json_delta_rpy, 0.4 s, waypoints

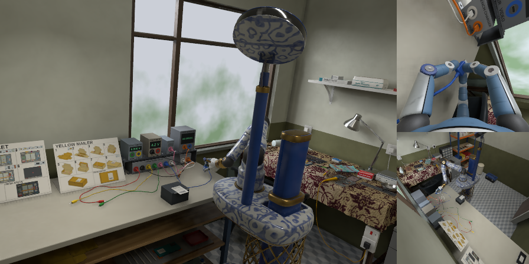R 584 -141 50, 88 -6 -47, 16 -89 43, 12, tips 0 -17 146, 6 4 142, -15 9 146. Base. Camera -876 1141 818, 75 -61 -26, -61 -79 9

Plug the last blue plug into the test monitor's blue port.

{"arm": {"position": {"x": 34.8, "y": -5.0, "z": 35.1}, "rotation": {"roll": 0.2, "pitch": 1.3, "yaw": 1.8}, "grip": 0.00, "thumb": {"thumb_x": 0.0, "thumb_y": 12.9, "thumb_z": -6.0}, "index": {"index_x": -3.5, "index_y": -1.8, "index_z": -1.9}, "middle": {"middle_x": 13.0, "middle_y": -15.0, "middle_z": -9.0}}, "base": {"forward": 0.2, "left": 0.0, "turn_left": 0.0}}
